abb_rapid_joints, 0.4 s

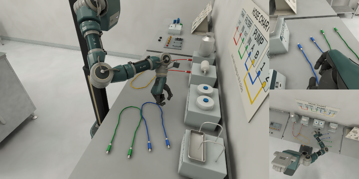R joints 33 42 -54 104 18 -111 173, 505 -270 101, 52 -8 -85, -46 -87 -20, 11, tips 18 29 107, 17 66 108, 7 44 74, -10 40 66, -21 39 60. Torso joints 853. Base. Camera 544 -885 687, -25 73 -64, 95 32 -2
MoveAbsJ [32.6,42.3,-53.8,104.3,18.2,-110.7,172.6], vmax, fine, tool0;
g_MoveTo 11.1;
Set_thumb [17.6,28.6,106.7];
Set_index [17.4,65.8,107.5];
Set_middle [6.5,43.5,74.3];
Set_ring [-10.1,40.3,65.9];
Set_little [-21.1,39.1,59.6];
Set_torso [852.9];
Set_base [0.0,0.0,0.0];

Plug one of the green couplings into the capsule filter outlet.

MoveAbsJ [11.5,41.5,-30.8,106.5,1.6,-107.4,173.0], vmax, fine, tool0;
Set_thumb [17.6,28.5,106.7];
Set_index [17.5,65.8,107.8];
Set_middle [6.5,43.6,74.5];
Set_ring [-10.1,40.2,66.0];
Set_little [-21.6,39.2,59.0];
